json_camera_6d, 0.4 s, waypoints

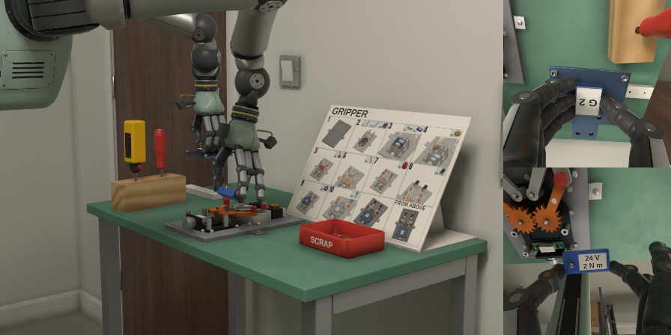R -49 43 1571, -22 98 1, 63 15 -76, 52, tips 0 -36 145, 23 82 144, 0 34 146, -23 78 146. L -118 -56 1918, 0 99 16, -61 -13 79, 29, tips 0 25 145, 23 -21 147, 0 -22 146, -23 -22 146. Base. Camera 414, 0 -99 -17
{"right": {"position": [-0.049, 0.043, 1.571], "rotation": [0.746, 0.164, 0.645, 0.628, 0.146, -0.764], "gripper": 0.052, "thumb": [0.000, -0.036, 0.145], "index": [0.023, 0.082, 0.144], "middle": [0.000, 0.034, 0.146], "ring": [-0.023, 0.078, 0.146]}, "left": {"position": [-0.118, -0.056, 1.918], "rotation": [-0.796, 0.096, -0.598, -0.605, -0.130, 0.785], "gripper": 0.029, "thumb": [0.000, 0.025, 0.145], "index": [0.023, -0.021, 0.147], "middle": [0.000, -0.022, 0.146], "ring": [-0.023, -0.022, 0.146]}, "base": [0.000, 0.000, 0.000]}

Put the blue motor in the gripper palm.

{"right": {"position": [-0.102, 0.052, 1.633], "rotation": [0.708, 0.360, 0.608, 0.607, 0.129, -0.784], "gripper": 0.038, "thumb": [0.000, -0.023, 0.142], "index": [0.023, 0.078, 0.145], "middle": [0.000, 0.013, 0.141], "ring": [-0.023, 0.078, 0.144]}, "left": {"position": [-0.119, -0.057, 1.919], "rotation": [-0.796, 0.096, -0.598, -0.605, -0.128, 0.786], "gripper": 0.014, "thumb": [0.000, 0.008, 0.139], "index": [0.023, -0.012, 0.143], "middle": [0.000, -0.013, 0.144], "ring": [-0.023, -0.012, 0.144]}, "base": [0.000, 0.000, 0.000]}
